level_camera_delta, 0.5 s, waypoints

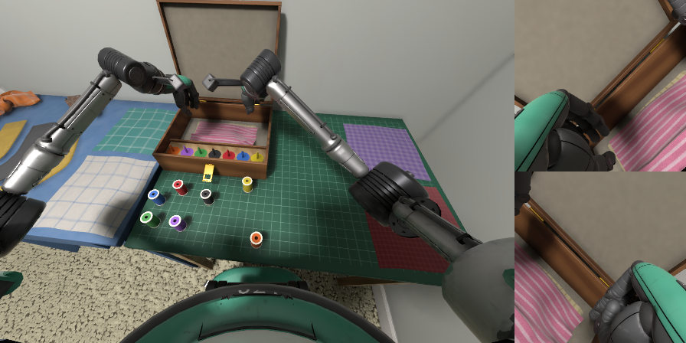R -25 342 470, -2 99 14, -13 -14 98, 0, tips 21 44 80, 18 48 125, 6 44 75, -10 40 66, -23 39 60. L -213 343 484, 3 99 14, -33 14 -93, 19, tips 15 -30 125, 21 -64 125, 4 -64 125, -13 -64 122, -28 -65 110. Base. Head 0 48. Camera 482, 0 82 57, 100 0 0

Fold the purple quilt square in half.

R500500500501500500591t495447544i502553501m498555550r498563556l495553548 L500500500t500500500i500500499m500500500r500500500l500500500 B500500500
